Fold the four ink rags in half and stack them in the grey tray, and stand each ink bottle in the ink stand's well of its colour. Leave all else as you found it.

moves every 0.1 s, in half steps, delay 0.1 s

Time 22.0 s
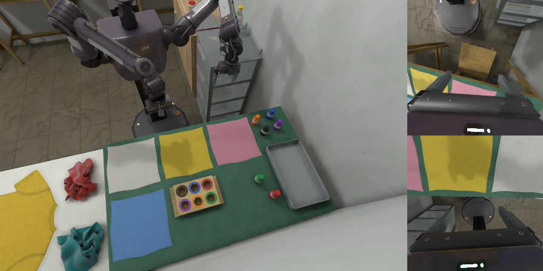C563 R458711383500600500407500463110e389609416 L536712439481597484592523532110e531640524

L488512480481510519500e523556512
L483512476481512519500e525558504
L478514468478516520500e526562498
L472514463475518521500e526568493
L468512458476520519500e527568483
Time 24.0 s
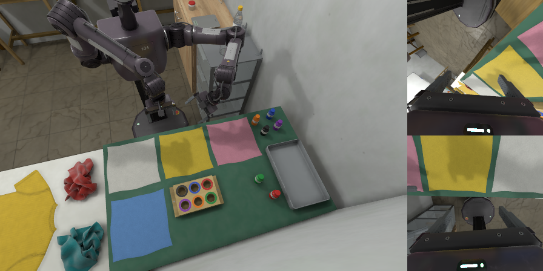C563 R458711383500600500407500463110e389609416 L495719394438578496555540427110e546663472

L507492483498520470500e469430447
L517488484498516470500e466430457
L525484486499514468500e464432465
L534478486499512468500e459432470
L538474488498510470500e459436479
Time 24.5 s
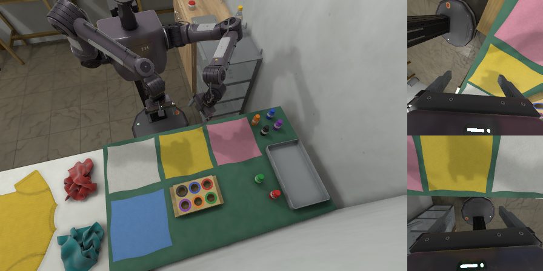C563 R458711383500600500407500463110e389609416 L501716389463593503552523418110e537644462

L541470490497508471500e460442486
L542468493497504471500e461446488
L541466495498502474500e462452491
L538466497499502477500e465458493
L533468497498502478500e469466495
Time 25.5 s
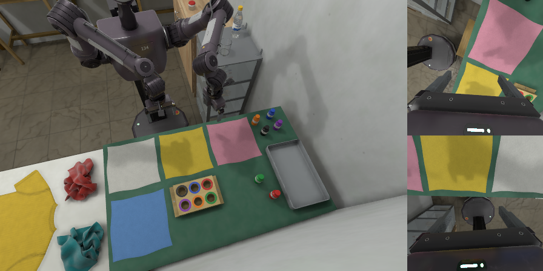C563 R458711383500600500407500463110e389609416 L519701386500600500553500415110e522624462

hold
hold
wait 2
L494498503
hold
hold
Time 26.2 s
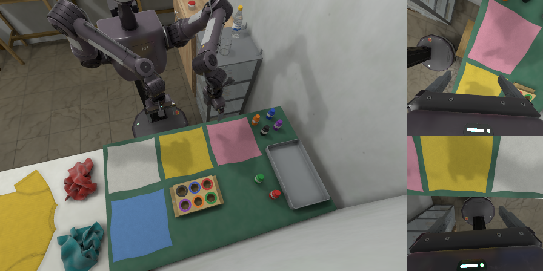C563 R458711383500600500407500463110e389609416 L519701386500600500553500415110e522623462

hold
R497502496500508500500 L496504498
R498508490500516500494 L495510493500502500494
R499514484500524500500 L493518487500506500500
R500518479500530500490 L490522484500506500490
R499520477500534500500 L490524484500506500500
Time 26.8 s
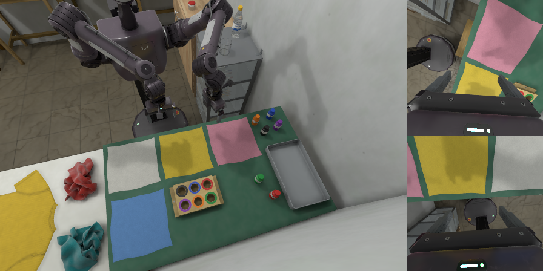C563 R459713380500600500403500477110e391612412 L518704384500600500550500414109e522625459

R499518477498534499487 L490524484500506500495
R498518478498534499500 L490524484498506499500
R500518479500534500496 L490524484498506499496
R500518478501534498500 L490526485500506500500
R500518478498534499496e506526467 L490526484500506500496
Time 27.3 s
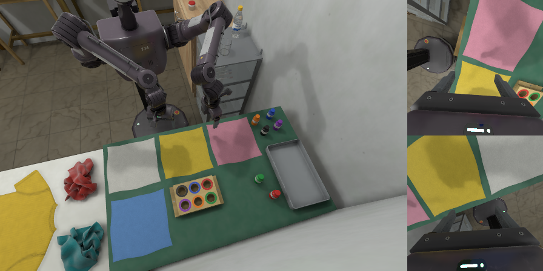C563 R459719373500600500400500509093e392616406 L516712379500600500545500411093e521628454

R499518477498534499500e505532464 L491526482500506500500
R500520478500532500496e504534462 L493524483500506500496
R499518477500534500500e504536462 L492524485500508500500
R500518478500534500496e505536464 L490524484498508499496e501524473
R500518479500534500500e506534471 L490526485498506499500e501528473
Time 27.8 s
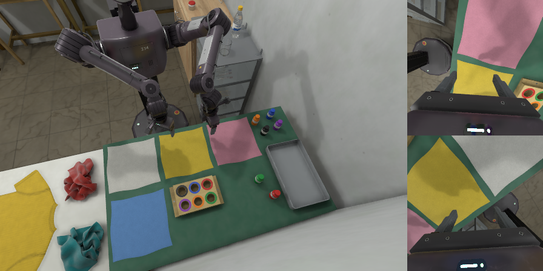C563 R460724366500600500409500541081e393625396 L515719374500600500539501408081e520633448

R500518479500534500496e507534474 L492526485500506500496
R499518477498534499500 L492524485500506500500
R499518477498534499496 L490524484500506500497
R500518479500532500500 L490524484498506499500e494526472
R500520479500532500497 L492524485498506499496e498532474
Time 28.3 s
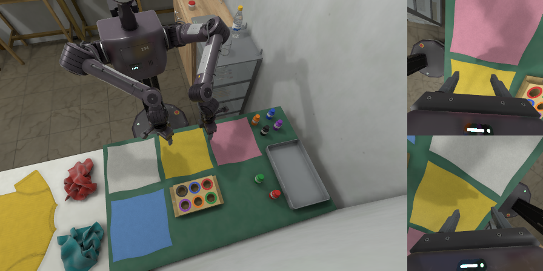C563 R460730360500600500427500569073e394632391 L513727369500600500534500406074e519638442

R500520478500534500500e510536481 L492526485500506500500
R500518478500534500496e508540477 L492526485500506500496
R499518477498534499500e510536481 L490524484500506500500
R500518479498534499496 L490524484500506500496
R500518479500534500500 L492524485498506499500e489530474
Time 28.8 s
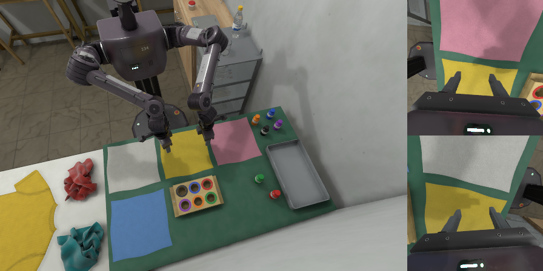C563 R461735353500600500453500588062e396640386 L511734364500600500528500404062e517643436

R501518480500532500500 L492524485498506499500e492536476
R501514485500526500500 L494520490500506500500
R499510488500518500500 L495512493
R497504494498510499500 L495504497
R496500500498502499497 L497500501500500500497
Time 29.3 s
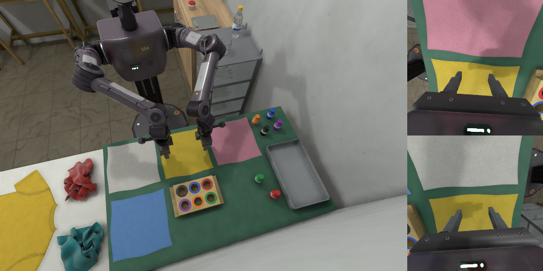C563 R462740348500600500476500597062e398645385 L510739360500600500524500403062e516648433

R498498504500500500497 L498498504500500500497
R499498502500500500497
R497500501500500500497
R496500503
hold
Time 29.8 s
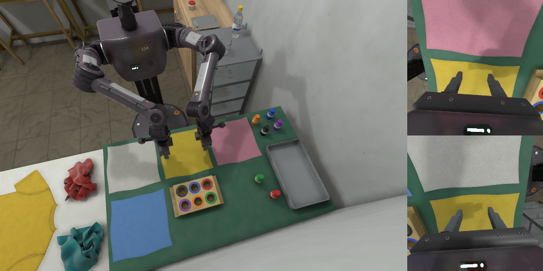C563 R461740348500600500476500597059e398645385 L510740360500600500524500403059e516648433

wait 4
R496496503
hold
L498498504
hold
hold
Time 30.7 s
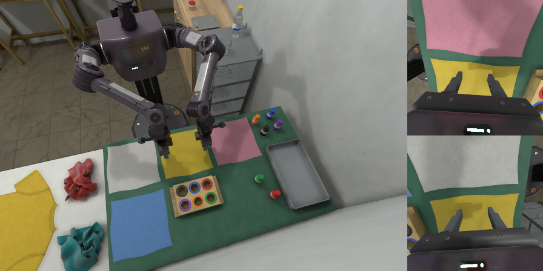C563 R461739348500600500476500597059e397645385 L510739360500600500524500403059e516648433

R495506502 L497506501
R491516500 L497516501
R488526498 L496526500
R486532497 L494530499
R489526499 L494526499
R493520501 L495520502
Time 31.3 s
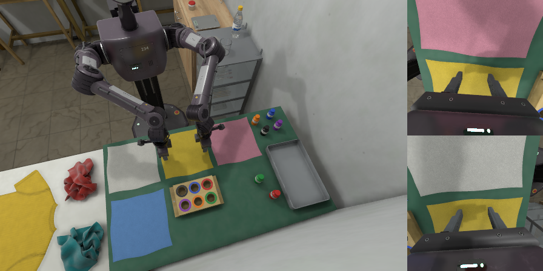C563 R459746347500600500476500597059e396648383 L509746360500600500524500403059e516652431

R495514502 L496512503
R496510503 L498510504
R497506501e502520492 L499508502e499520493
R497506501e502522492 L499506502e499522493
Le497512494
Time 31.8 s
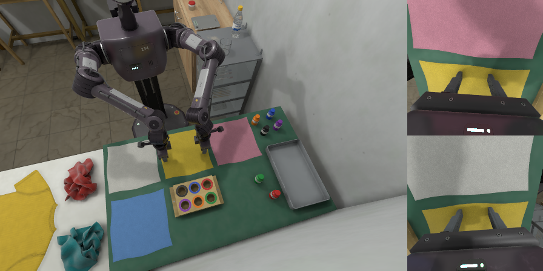C563 R459749347500600500476500597059e396651381 L509749360500600500524500403059e517655431

hold
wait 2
R499500502500500500494 L499502502500500500494
R499502502 L499504502
hold
hold
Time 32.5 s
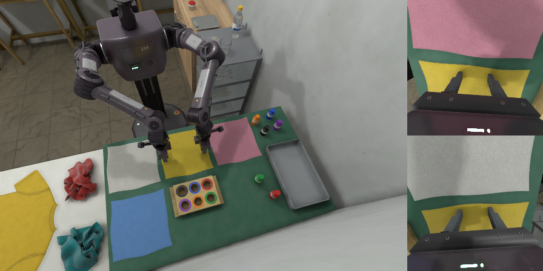C563 R459749347500600500476500597053e396652381 L509749360500600500524500403059e517655431

hold
hold
R497502501500500500492 L498504504500500500492
hold
hold
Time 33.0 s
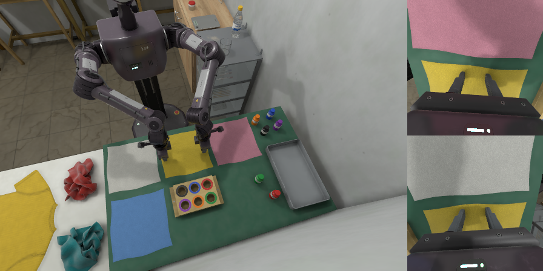C563 R459749347500600500476500597046e396652381 L509749359500600500524500403046e517655431

hold
R499502502500500500493 L498504504500500500493
hold
hold
hold
R498502504501500498492 L499504502502500501492
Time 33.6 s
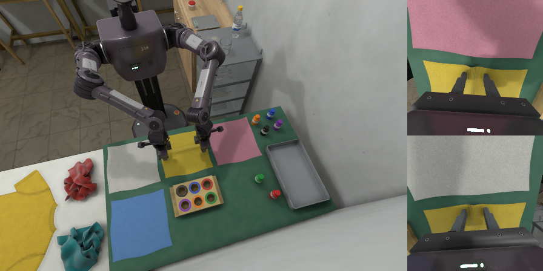C563 R459749347500600500476500597039e396652381 L509749359500600500524500403039e517655431

hold
R497502501500500500500 L498504504
L498504504
hold
R497502501500500500493 L498504504500500500493
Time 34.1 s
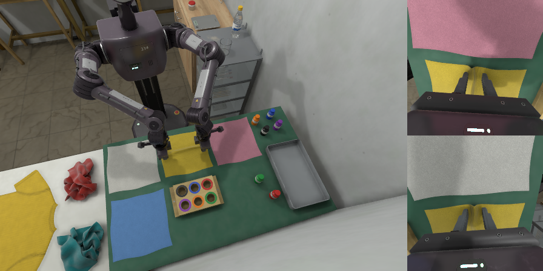C563 R459749347500600500476500597031e396652381 L509749359500600500524500403031e516655431

hold
hold
R496502503500500500493 L498504504500500500492
hold
hold
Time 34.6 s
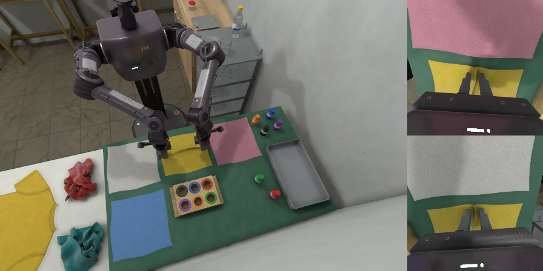C563 R459749347500600500476500597018e396652381 L509749359500600500524500403018e517655431

R497502501500500500491 L498504504502500501491
R497502501500500500491 L498504504502500501491
R499502502500500500495
hold
hold
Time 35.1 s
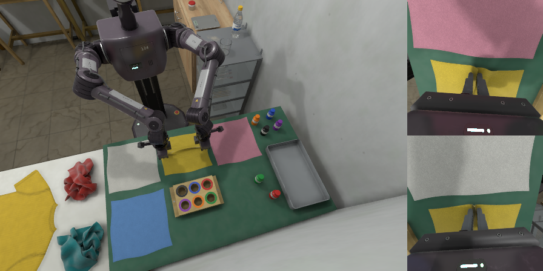C563 R459749347500600500476500597009e396652381 L509749360500600500524500403008e516655431

hold
hold
hold
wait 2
R497502501500500500490
hold
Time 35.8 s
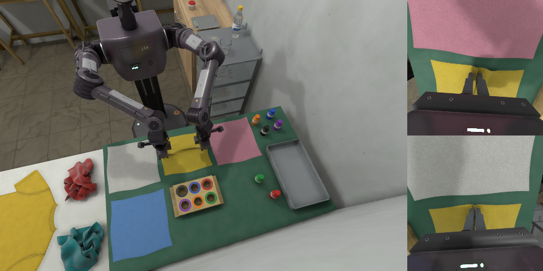C563 R459749347500600500476500597002e396652381 L509749360500600500524500403008e516655431

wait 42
R497492501 L499494502
R497480501 L500482500
R498464499 L499466497498500499495
R499452497 L499454497
R501450494496500498500 L501450494496500498500
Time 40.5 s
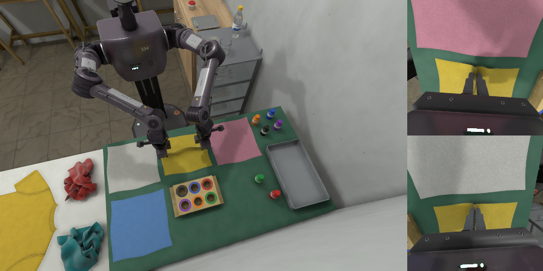C563 R459743346500600500476500597002e395648382 L509743359500600500524500403007e516652432

R503454486492500498500 L502452488494500499500
R503456481492500498500 L503454481492500498500
R501468485494500499500 L503468486494500499500
hold
L497498501
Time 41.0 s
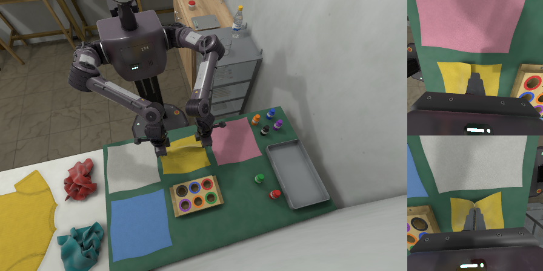C563 R460733343501600495476505597002e395643384 L510733355501600495524495403000e515648433

R499498502
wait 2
L498498504
L498498504500500500509
L496500503
L495502504500500500526
L492506507503500499500
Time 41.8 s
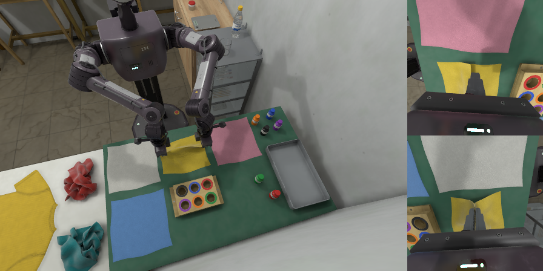C563 R460733343501600495476505597002e395643384 L510734355501600495524495403007e515648433

L490508511504500500528
L490508511
L490508511502500501520
L491508509504500502500
L491508509504500500515
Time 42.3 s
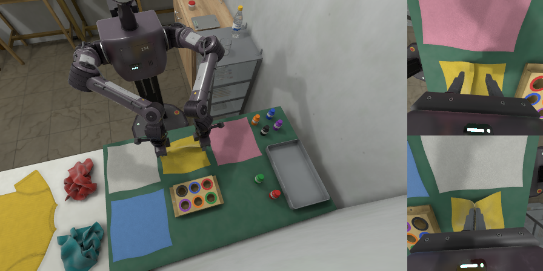C563 R460733343501600495476505597002e395643384 L508736357500600498524498403060e515649432

L491510509
L491514509
L495520506502500501500
L498524504
L499524502
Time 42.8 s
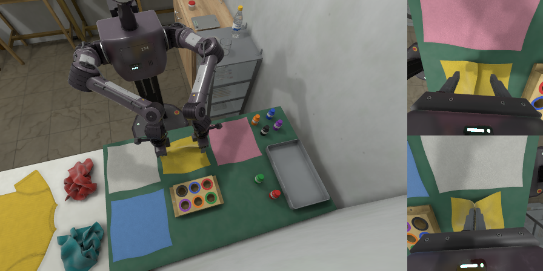C563 R460733343501600495476505597002e395643384 L506741358500600500524500403071e515652431

L498524504
L498522504
L499518502
L499516502
L498514504
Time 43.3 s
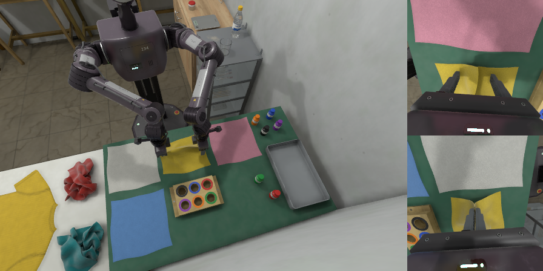C563 R460733343501600495476505597002e395643384 L506747358500600500524500403071e515655430

L498510504
L496506503
hold
hold
L498502504500500500493
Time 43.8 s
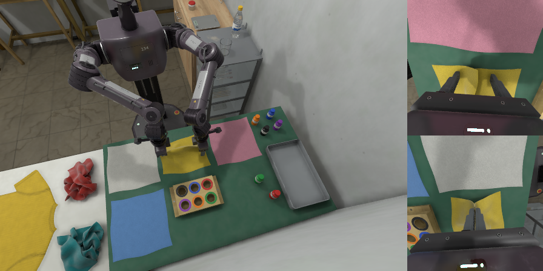C563 R460733343501600495476506597002e395643384 L506749358500600500524500403071e515656430

hold
hold
hold
L498502504500500500492
hold
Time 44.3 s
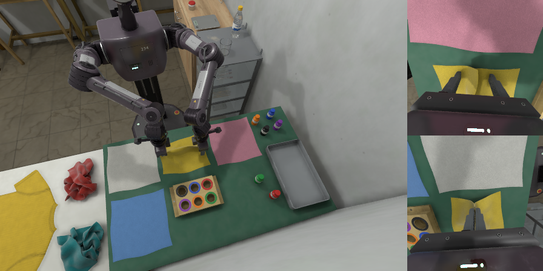C563 R460733343501600495476505597002e395643384 L506749358500600500524500403057e516656430

hold
L499502502500500500493
hold
hold
L498502504500500500493
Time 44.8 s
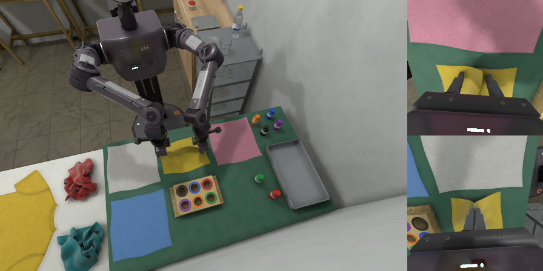C563 R460733343501600495476505597002e395643384 L506749358500600500524500403051e515656430

hold
hold
L499502502500500500492
hold
hold
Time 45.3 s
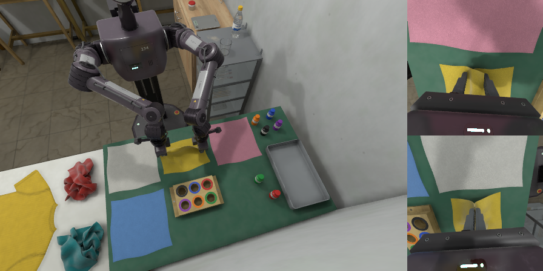C563 R460733343501600495476505597002e395643384 L506749358500600500524500403036e515656430

L498502504500500500493
hold
hold
L498502504500500500493
hold
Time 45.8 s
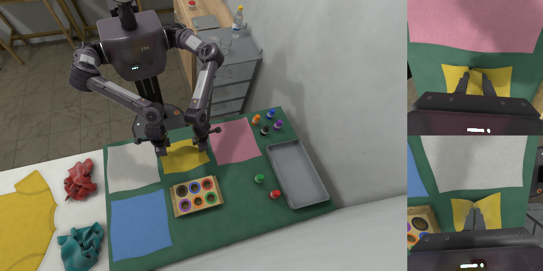C563 R460733343501600495476505597002e395643384 L506749358500600500524500403023e516656430

hold
L499502502500500500492
hold
hold
hold
L498502504500500500492
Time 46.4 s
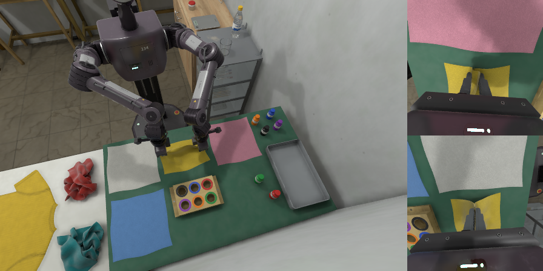C563 R460733343501600495476506597002e395643384 L506749358500600500524500403016e515656430

L498500504500500500492
L499500502500500500494
L499500502500500500494
L499500502500500500494
hold
L499500502500500500495
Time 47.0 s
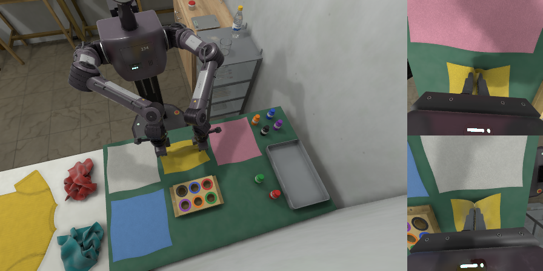C563 R460733343501600495476505597002e395643384 L506749358500600500524500403004e515656430

hold
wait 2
R498494499 L499494497498500499490
R500490496498500499500 L501486494
R501484494 L503478490496500498500
R500480491496500498500 L502472488495500497500
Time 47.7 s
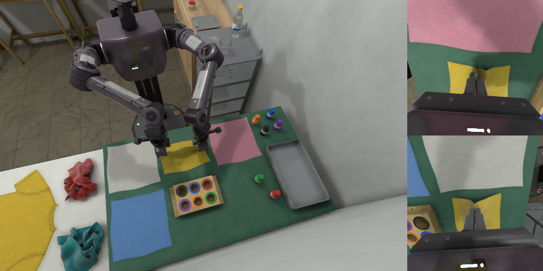C563 R460732342501600494476506597002e395643385 L507747357500600499524499403003e515655430

R500480491496500500500 L503468486494500499500
R500480491496500500500 L503468486496500500500
R501480489 L505470487496500500500
R501480489496500498500 L504472484495500497500
R501480489 L504470484495500497500
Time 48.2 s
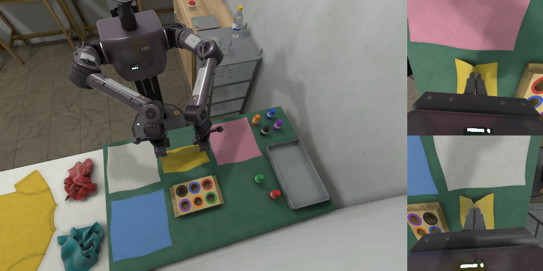C563 R461727338502600491476509597002e397641386 L508739352501600494524494403003e513652430

R501480489496500498500 L501470485494500499500
R501480489 L503470486494500499500
R501480489496500500500 L505470487494500499500
R501478489496500500500 L503470486494500499500
R502480492496500498500 L503472486
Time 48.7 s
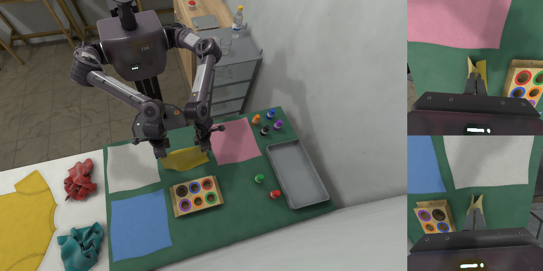C563 R462721335503599488476512596002e398639388 L510731347502599489524489403003e512649430

R499484493496500498500 L501476489496500498500
R498490495 L499482493e485494494
R498494499
L499496502498500499500
hold
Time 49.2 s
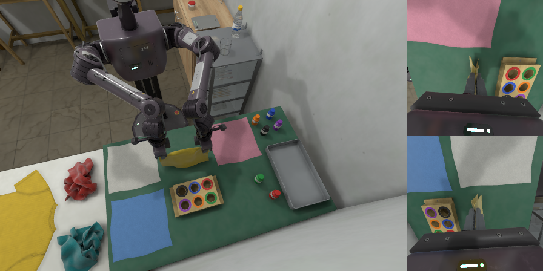C563 R462718333503599486476514596002e399639388 L510727345503599487523486404003e510647429

hold
hold
hold
hold
hold
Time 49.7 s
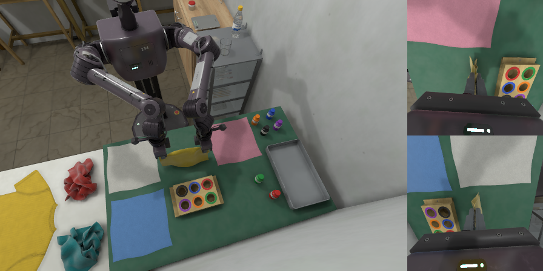C563 R463718333503599486476514596002e399639388 L510727345504599486523486404003e510647429

hold
hold
hold
hold
hold
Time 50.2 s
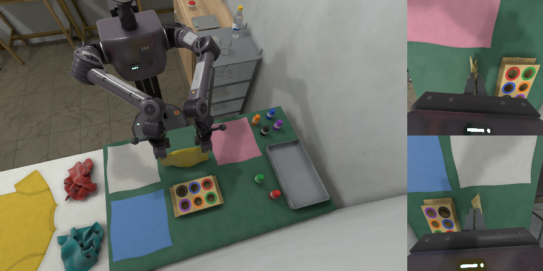C563 R463718333503599486476514596002e399639388 L510727345504599486523486404003e510647429

hold
R495504504498500499500 L497504505498500499500
R495512509496500500500 L498512508496500500500
R495520513494500499500 L496520512494500499500
R496524516492500498500 L496524516492500498500
R492526519490500497500 L494524520492500498500
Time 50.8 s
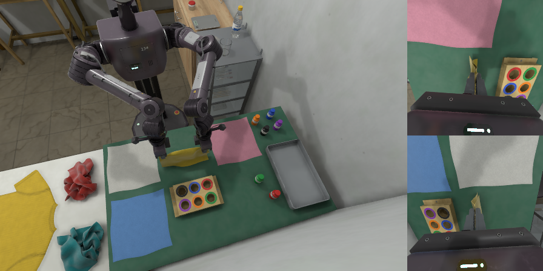C563 R462722335504598483477517596002e395639387 L510731346504598483523483404003e516648433

R493524521490500497500 L492520519490500497500
R493520521488500496500 L493516517488500496500
R492518523487500495500 L495512518486500497500
R491518525487500495500 L495510518486500497500
R491518525486500497500 L495508518486500497500
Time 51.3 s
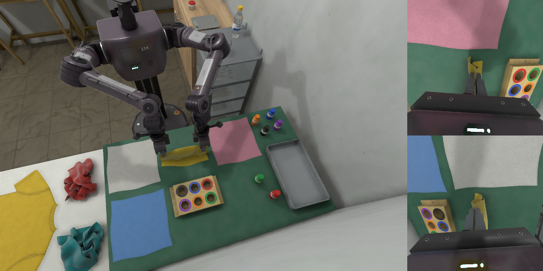C563 R461728340507596472477529593002e388638384 L509736351507596472523472407003e525649440

R491516525486500497500 L495510518486500497500
R493516526487500495500 L494510520486500497500
R493516526488500496500 L492510519488500498500
R491516525488500498500 L492510519488500496500
R491516525488500498500 L495510518488500496500
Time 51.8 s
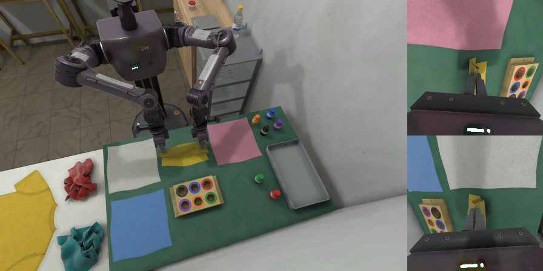C563 R459733347510591461478541589002e386638384 L508739355509591461522459411003e531651447

R491518525488500496500 L495508518488500496500
R491518525488500496500 L493508517488500498500e510504515
R491518525488500498500 L494508515486500497500
R491516525488500498500 L494508515487500495500
R491516525488500496500 L495510518488500496500
